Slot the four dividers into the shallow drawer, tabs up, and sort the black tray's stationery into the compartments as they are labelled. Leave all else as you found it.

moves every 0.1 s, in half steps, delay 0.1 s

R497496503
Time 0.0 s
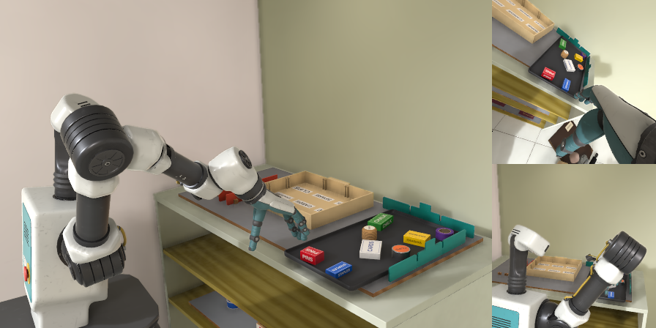C517 R509628531500600500588500548096t515488623i521606624m504606625r487607622l472604602e436549464

R496492501
R496482501e501494490
R497470500e503482486
R497458500500500497500e504468487
R496450499e499458493
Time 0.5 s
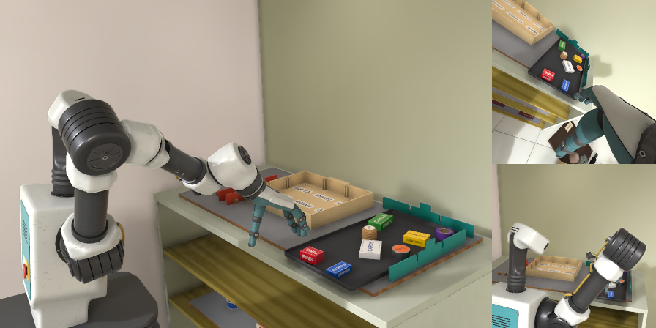C517 R509624531500600500588500548096t515488623i521606624m504606625r487607622l472604602e435545464

R493436499501500499500e487450493
R489420497503500497500e477448486
R486416497503500494500e476452479
R486420497503500494500e480454478
R487424496501500496500e483454477
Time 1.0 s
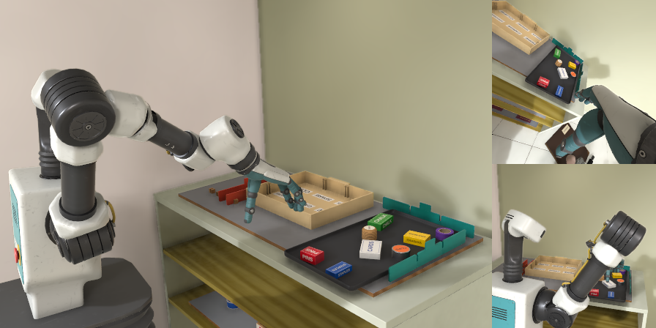C517 R507607530504600503588495548096t515488623i521606624m504606625r487607622l472604602e429532463

R489428497501500496500e486454480
R490428499e487454482
R490430499501500499500e489454483
R490428499501500499500e487454482
R492430500500500497500e490454482
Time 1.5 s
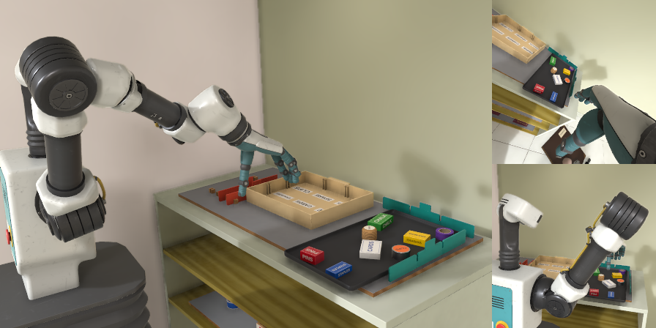C517 R505591529507600505587492548096t515488623i521606624m504606625r487607622l472604602e425519460

R492430500500500497500e490454482
R493432501500500497500e491454483
R493432501e493454484
R493434501501500499500e494454486
R493436501e496454484
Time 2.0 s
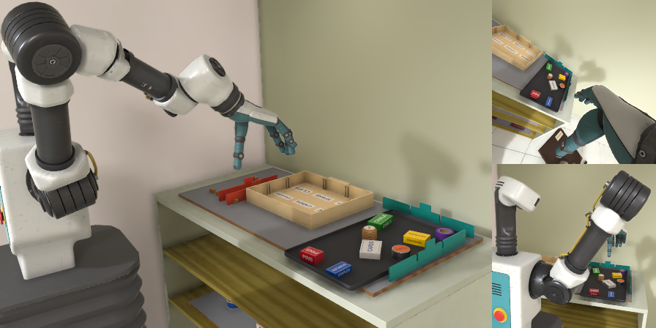C517 R503575528509599506587489548096t515488623i521606624m504606625r487607622l472604602e422506458

R496438501e498454487
R497448503e504454490
R499458504e514466483
R499472504499500499500e513482482
Re508498483
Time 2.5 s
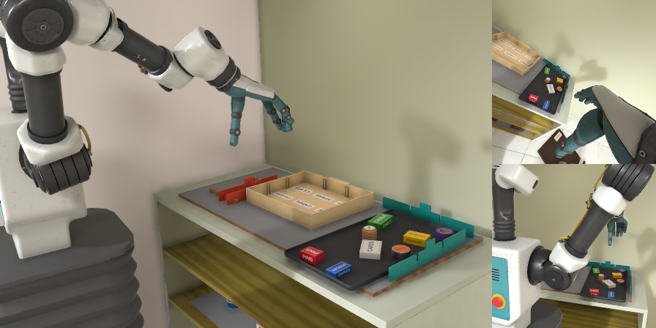C517 R502564528510599506587489548096t515488623i521606624m504606625r487607622l472604602e422495457

hold
hold
hold
hold
hold
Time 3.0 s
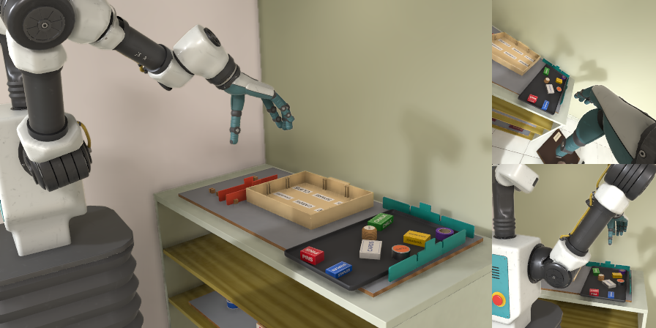C517 R502564528510599506587488548096t515488623i521606624m504606625r487607622l472604602e422495457

B502500503
B507502512
B515504524
B524507538
B532509550
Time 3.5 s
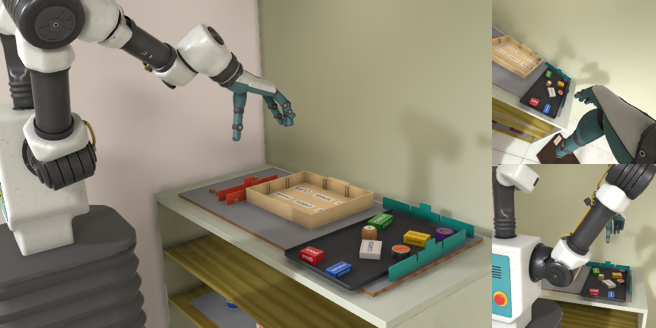C517 R506563537510599507584488553096t515488623i521606624m504606625r487607622l472604602e431495464

B539512561
B544513570
B548515576
B549516579
B550516580
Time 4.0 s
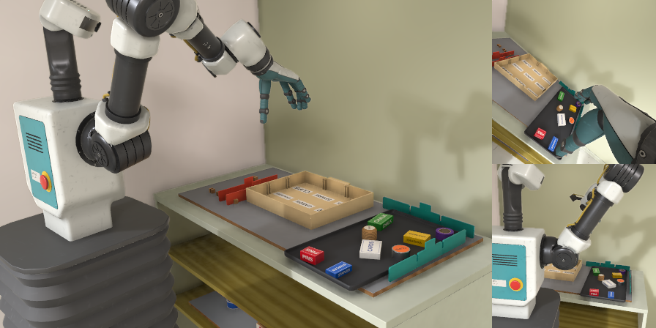C517 R518564587508599509568488572096t515488623i521606624m504606625r487607622l472604602e462495496

B550516580
B547515576
B543514570
B539512562
B534510553
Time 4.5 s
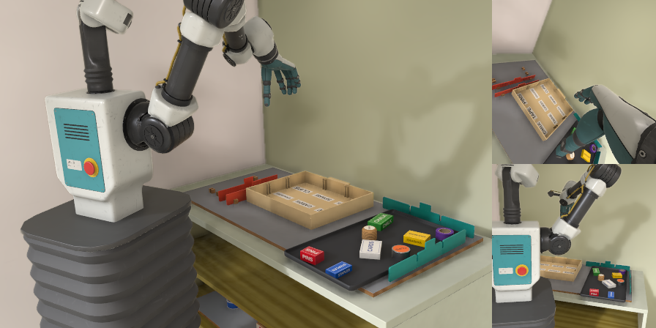C517 R517564636506599510549489586096t515488623i521606624m504606625r487607622l472604602e482495529

B526507541
B518505530
B509502515
hold
hold
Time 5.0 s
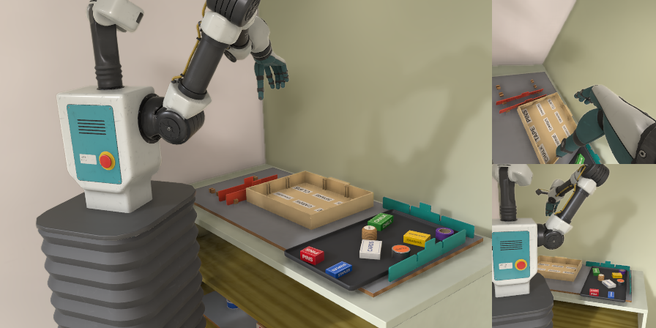C517 R512564658504599511539489591096t515488623i521606624m504606625r487607622l472604602e493496551

hold
hold
hold
hold
hold
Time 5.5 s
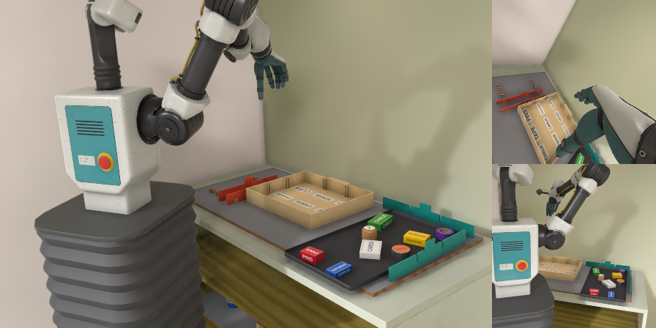C517 R512564657504599511539488591096t515488623i521606624m504606625r487607622l472604602e492495552

hold
hold
hold
hold
R499496504
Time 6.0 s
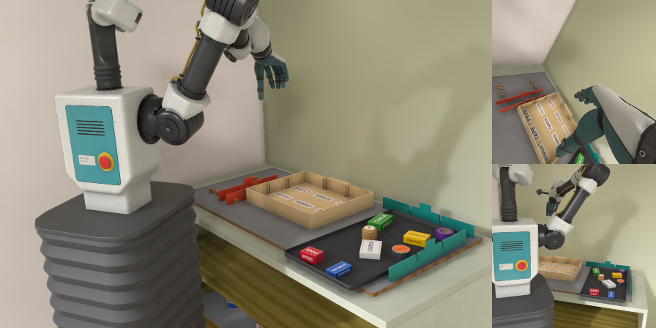C517 R512564657504599511539488591096t515488623i521606624m504606625r487607622l472604602e492495552

R501496504501498499500
R504496504500496497500
R507494504501494496500
R509492506501494496500
R510492507504494496500
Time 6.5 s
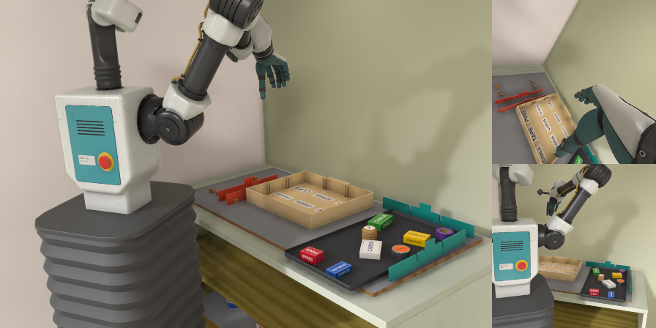C517 R514563657506599512536487592096t515488623i521606624m504606625r487607622l472604602e495498551

R513492507504494493500
R516492507504492493500
R518492507506492491500
R521490507506490491500
R526492508507490490500
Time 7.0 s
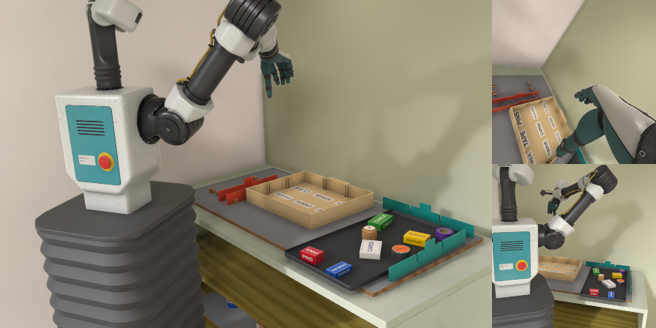C517 R519562659511598517529481594096t515488623i521606624m504606625r487607622l472604602e505506547

R528492508507492490500
R530494510508492489500
R531492511508492489500
R534494511510492487500
R538496510510494487500
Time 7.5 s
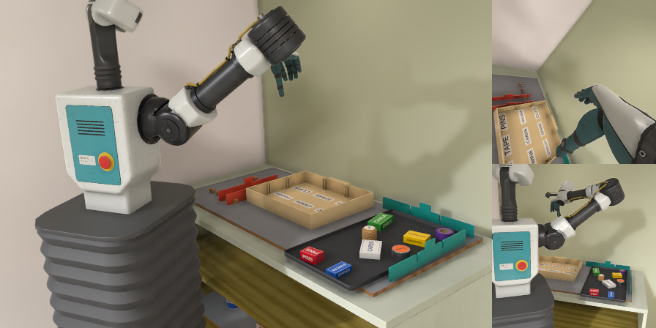C517 R527561661518595524520472594096t515488623i521606624m504606625r487607622l472604602e516519545

R541498510511496486500
R544500510510498484500
R545502511510498484500
R545506511510500484500
R545508511511502486500
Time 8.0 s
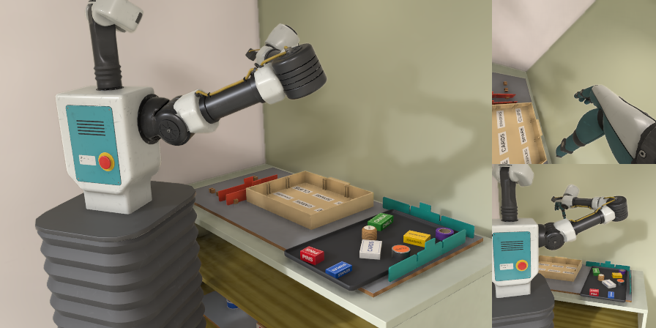C517 R538561663528590533514462592096t515488623i521606624m504606625r487607622l472604602e527540545

R547512510511504486500
R548516511510504487500
R548522511508506489500
R547526510507508487500
R544532510506512489500
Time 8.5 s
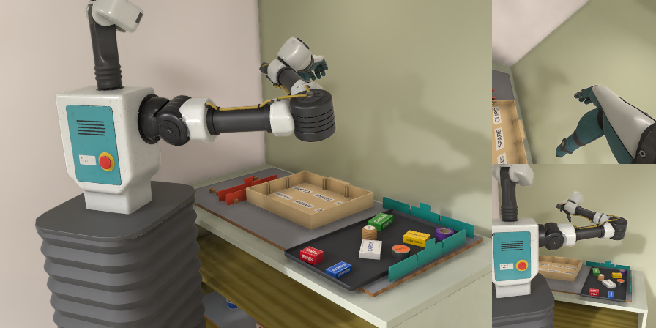C517 R551566664539584538513454588096t515488623i521606624m504606625r487607622l472604602e533567550

R540536511504512490500e500614537
R538540510503514491500e493614541
R531546511503514494500
R528550511500514494500
R523554511499514496500
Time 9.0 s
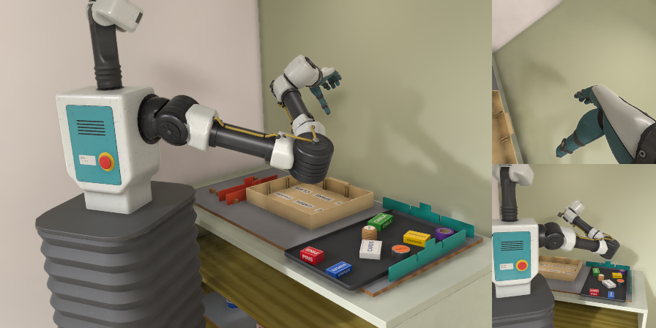C517 R561577666548580536520451585096t515488623i521606624m504606625r487607622l472604602e531594561

R517556511497516497500
R510560510497516500500
R504562510494516503500
R499564510492514503500
R492564511492514503500
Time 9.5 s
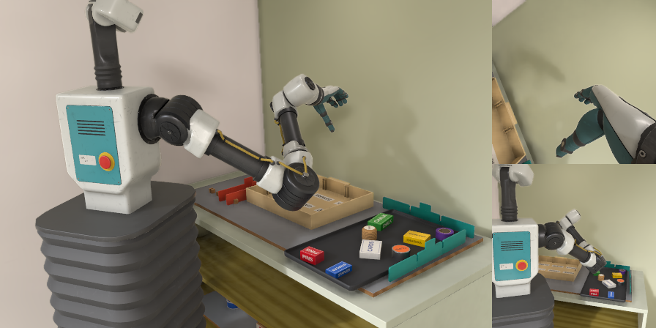C517 R564592667551582527530454583096t515488623i521606624m504606625r487607622l472604602e521615575

R486562511490514504500
R480562511490512507500
R476560513490512507500
R473556516492512509500
R469554517493512510500
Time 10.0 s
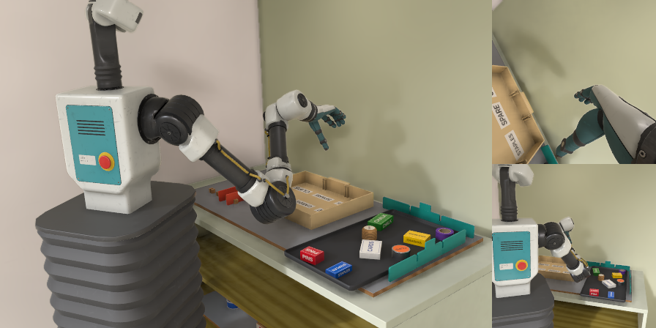C517 R560607670549586515541462583096t515488623i521606624m504606625r487607622l472604602e506629588

R466550520493512513500
R465548521493510513500
R465542521496510513500
R465538521497510511500
R463534523497510511500
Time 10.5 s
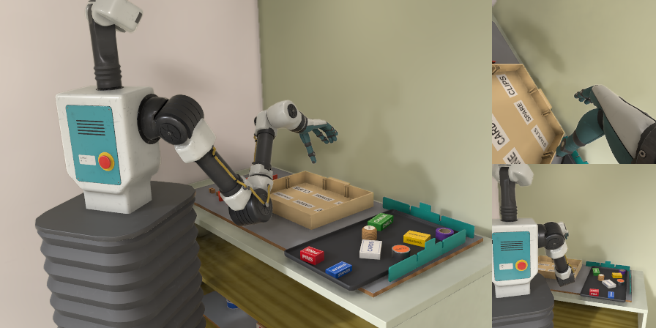C517 R552619675541591508552470580096t515488623i521606624m504606625r487607622l472604602e492635600

R463530523497510511500
R463526523497508511500
R466522523499508510500
R469518520497506509500
R472514517499506507500
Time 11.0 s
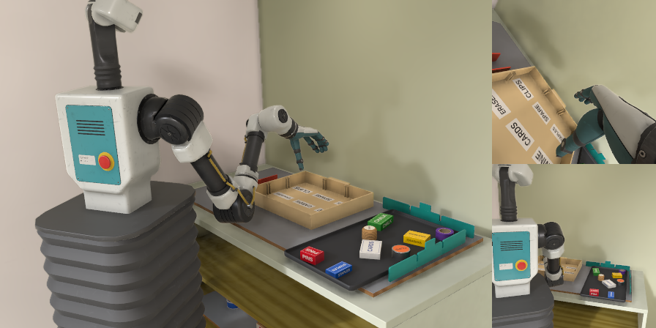C517 R544627680533594503560477577096t515488623i521606624m504606625r487607622l472604602e481636609

R475510514497504506500
R477508511499504504500
R482506507500502503500
R486502506500502503500
R492500503
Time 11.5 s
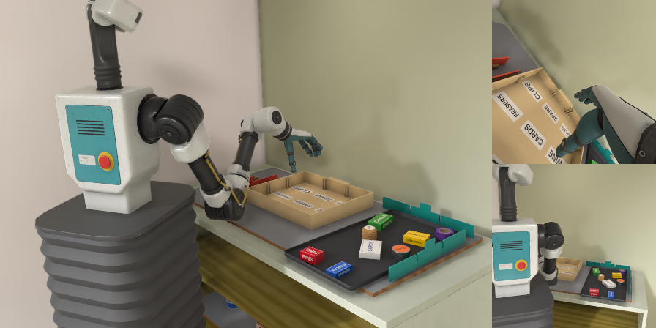C517 R540629683529596502563480575096t515488623i521606624m504606625r487607622l472604602e476636612

hold
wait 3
R496496499
R494492497
hold
hold
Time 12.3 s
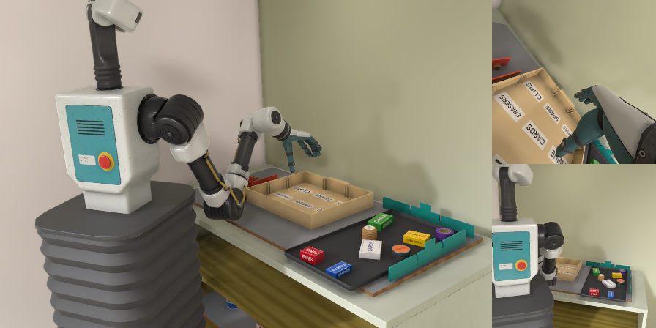C517 R539629683529596501563480575096t515488623i521606624m504606625r487607622l472604602e475636613

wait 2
Rr500499500
Ri501500500m501500500r500482501l500495503
Ri502500500r501452490l503467506
Ri502500500m502500500r502438461l507440489
Rr502456449l507442460
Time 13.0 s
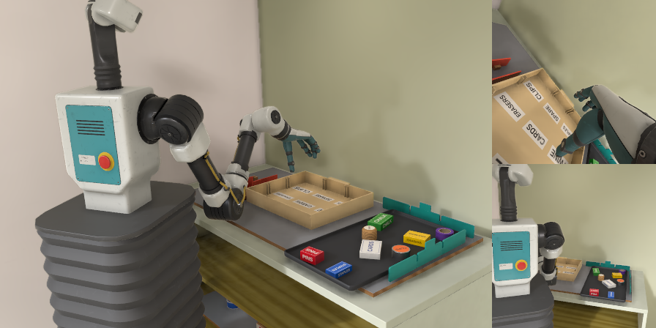C517 R539629683529596501563480575096t515488623i523605624m505606625r488558610l476569608e475636613

Rr501482461l502470455
Rr501498480l501495469
Rl501501491
R497496497t500504501i501494501m500495500r500500495l501500496
R508498483500508500500t500512501i501485501m500488500r500500498
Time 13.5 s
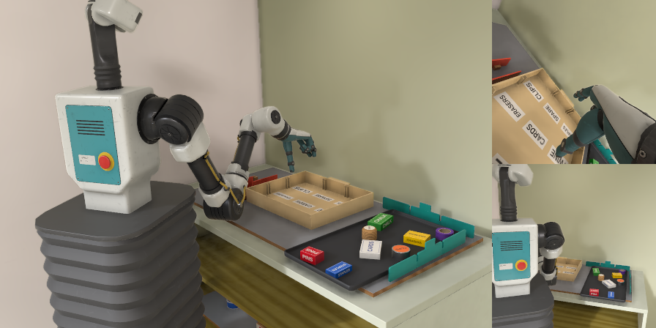C517 R539629683529596501563480575096t515489623i523604625m506605625r490540567l479539562e475636613

R522502460499518501500i500486501m500488500
R539506435497530503500t500513500i500489500m500488500
R552506416496536501500t500512500i500489500m500488500
R559508406496542501500t500513500i500489500m500488500
R560508405494542503500t500513500i500489500m500488500
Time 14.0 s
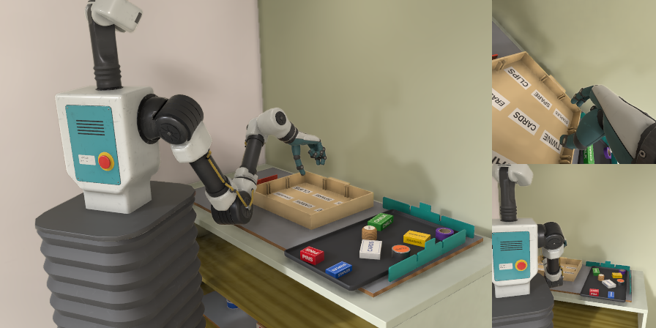C517 R549631668527596493579483559060t515509624i524582626m506585625r490540566l479539560e484637604

R560508405494544503500t500512500i500488500m500488500
R560506405494544503500t500510500i500493500m500488500
R560508405493544501500t500508500i500494500m500495500
R560508405493542501500t500502500i500497500m500495500
R560508405494542503500t500503500
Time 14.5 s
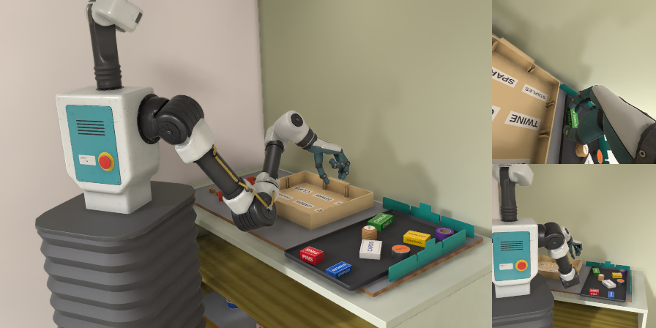C517 R563634644519596480595487528033t515523624i524570626m506572625r490540566l479539560e500633588

R560508405494544503500t500504499i500496499m500496499r500500499l500500499
R563508405494544503500t500502500i500499500m500499500r500501500
R563508405493544501500r500500501
R563508405496542501500r500500501
R562508403496542501500
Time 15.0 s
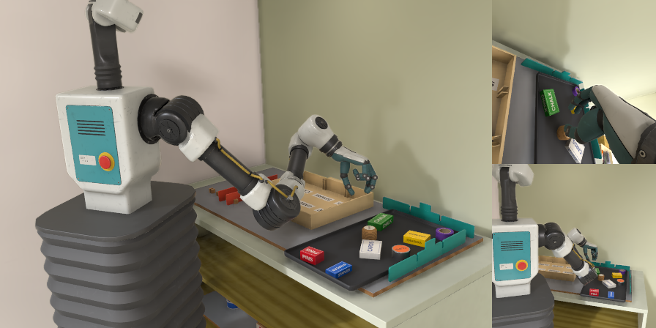C517 R578637621508595471599490493029t515525624i524569626m506569625r490540566l479539559e513623572

R562508403494542503500
R562508403494544503500
R562508403494544503500
R563508405494544500500
R563508405493542501500
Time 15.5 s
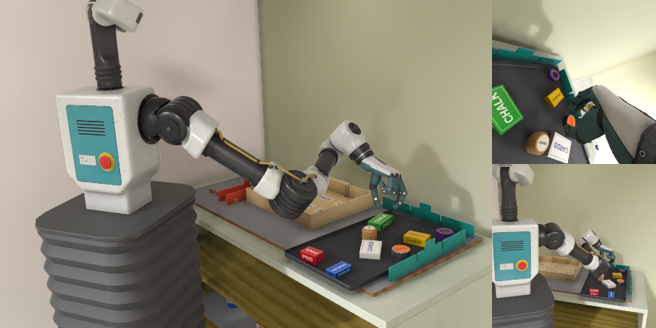C517 R593640598494594467591491459029t515524624i524569626m506569625r490540566l479539559e522611563

R562508403494542503500
R562506403494542503500
R557508410494540500500
R546508425494534500500
R531506446496524501500
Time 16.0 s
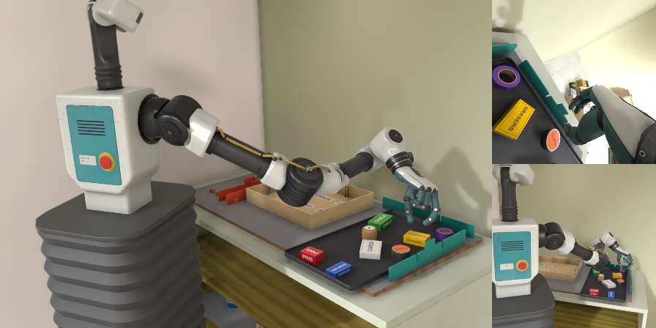C517 R607642576481593467572491431029t515524624i524569626m506569625r490540566l479539559e526606571

R515500470497512500500
hold
R497496500
hold
hold
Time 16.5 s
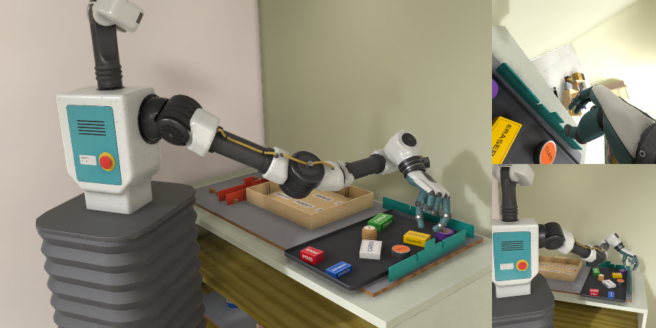C517 R610643572479592467568490427029t515524624i524569626m506569625r490540566l479539559e527604576

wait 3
R494496500
hold
hold
R494496500
hold
hold
R497510494t500505500i500494500m500495500
R499526493
R499540493t500505500i500494500m500495500
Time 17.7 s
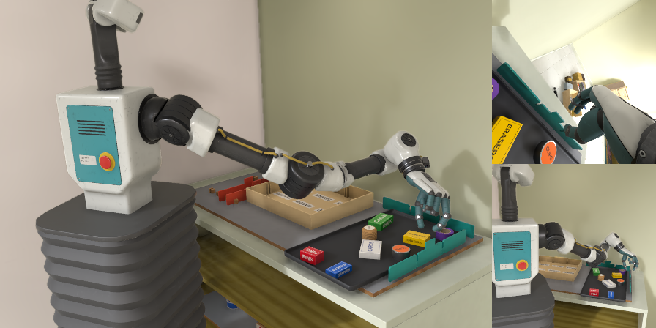C517 R610644572479592467568490427025t515527624i524566626m506567626r490540566l479539559e527605576

R499542496t500504500i500494500m500495500
R497538497t500504500i500494500m500495500
R494532500t500504500i500494500m500495500
R494516500t500504500i500493500m500495500
Rt500504500i500493500m500495500
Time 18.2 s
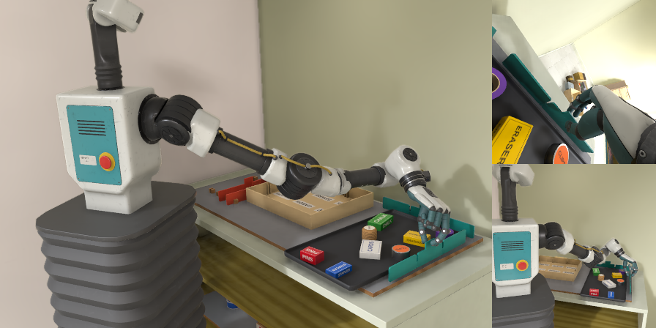C517 R610654571478592467568490427010t515533624i524557626m506559626r490540566l479539559e526607580

Rt500504500m500494500
Rt500505500m500494500
Rt500508498i498493498m500497498r500500499
Rt502523490i496485494m499491494r500500497l500501498
Rt505537479i494478489m499485489l501500497
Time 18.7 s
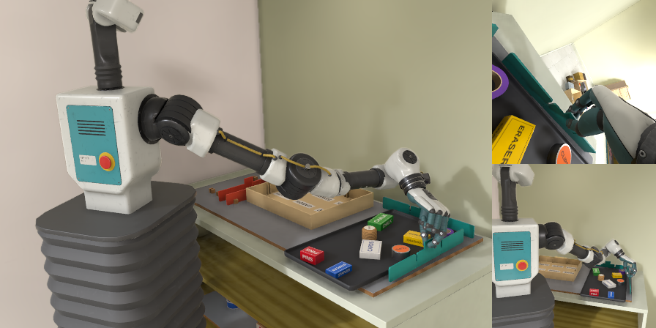C517 R611654571479592467568490427001t515536625i524552626m506552626r490540566l479539559e526607580

Rt506540476i493477488m499482488r500500497l501501497
Ri492476488m499482489r500500497l501501497
Ri493475487r500500497
Rr500500497l500500498
Rr500500497l500500498
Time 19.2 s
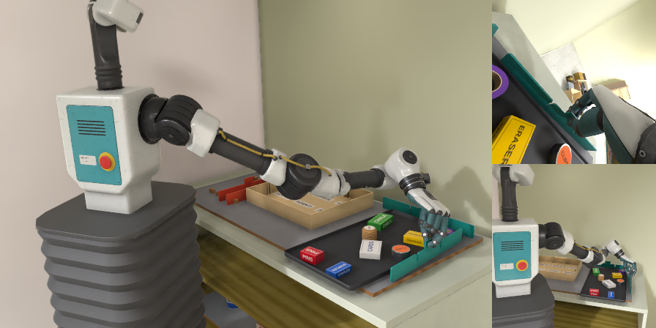C517 R611654571479592467568490427000t515539623i524551626m506552624r490540560l479540554e525607580

hold
R494480500t505533483i494479490m498485492r500501497l500501498
R494454500t503526488i495483492m499489494l500501498
R496420499t503521491i496485494m499491496
R494394500t502518493i497487495m498493497r500501499l500501499
R485398521500492500500t502516494i496488496m497493497
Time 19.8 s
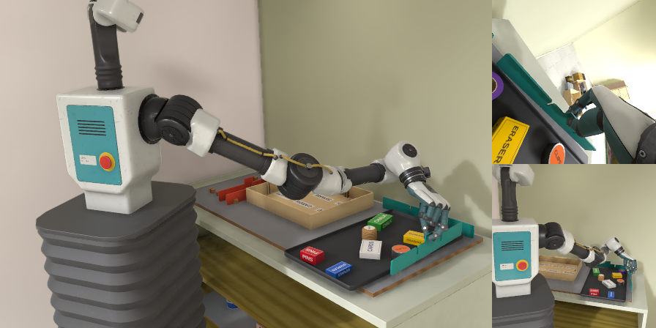C517 R611645571479592467568490427000t516538624i526551626m508552625r490541557l478541551e527604575

R465428561501478501500t502516494i496492497m498493496r499501499
R447466594500466503500t503515494i497493497r499501499
R437486612500460503500t503515495i498494498m500494497
R437496615501458501500t503514496m500495498r500501499
R439498616501458501500
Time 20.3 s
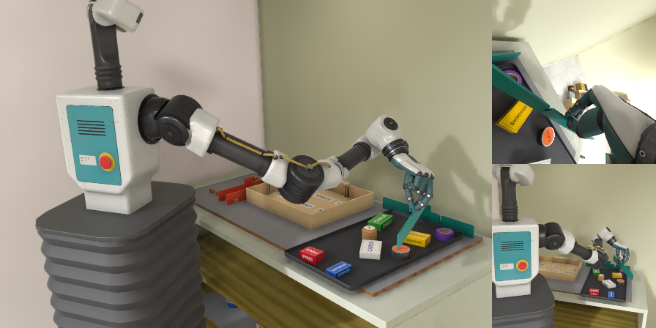C517 R602633589486592463583490444000t514536624i524549625m506552625r490542556l478542551e524609572

R439498614500458500500i498495498
R440498615501458501500t503513495
R440498615501458501500
R439496614501458501500
R439498614501458501500t504513496m499495497
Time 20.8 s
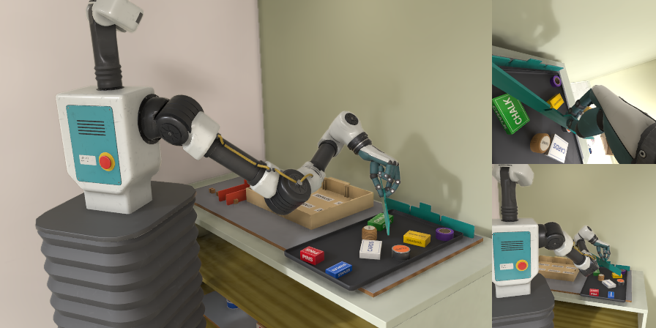C517 R588633616499592461597491476000t514536624i524549625m506552625r490543556l478542551e515620585

R440498612500458500500
R439500614500458500500
R439498614500458500500
R439498614501458501500
R440500612501458501500i498496499m500497499
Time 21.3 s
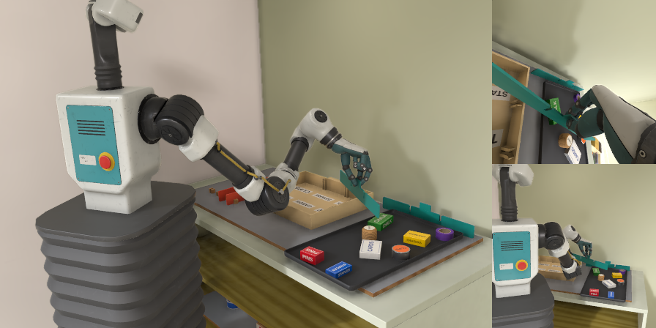C517 R575634643512592463599492511000t515536624i524549625m506552625r490543556l478542551e501627603

R440500612501458501500
R440500609500458500500
R440500609500458500500i498493498m500496498
R440500609500458500500
R441500608501460501500
